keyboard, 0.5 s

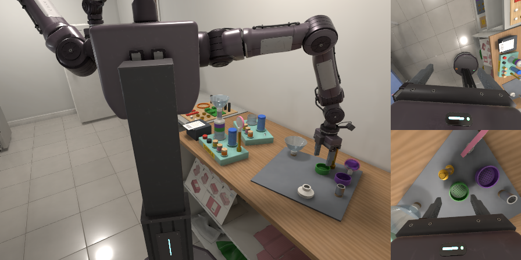R 526 584 857, -1 100 0, 14 0 -99, 72. L -451 156 1166, 0 100 0, 99 0 12, 110. Base. Camera 662, -2 44 90, 100 5 0

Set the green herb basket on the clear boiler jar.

R> d3 f13 s9
